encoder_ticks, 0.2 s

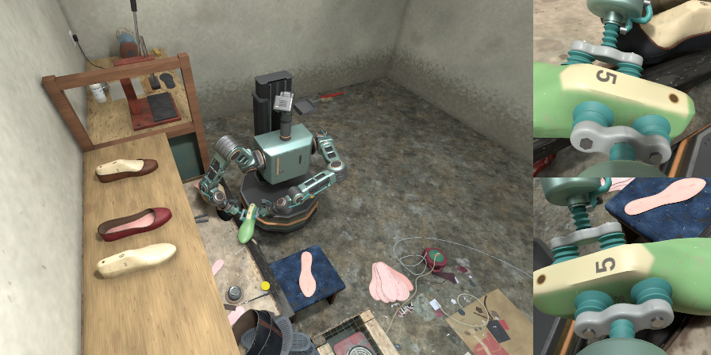R joints 151 19 -68 137 -69 -32 81, 330 -373 499, 39 63 -67, 83 -55 -3, 0. L joints 103 -15 79 79 19 -34 84, 337 -322 500, -49 -67 -56, -80 60 -2, 0. Torso joints 123. Camera 1228 -645 1720, -65 29 -71, 41 91 -1
3769,2269,1277,3608,1266,1685,2973,0,3216,1879,2943,2950,2265,1661,2999,0,123

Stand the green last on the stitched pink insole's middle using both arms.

3756,2218,1328,3603,1275,1727,3019,0,3236,1883,2931,2918,2281,1612,2997,0,123
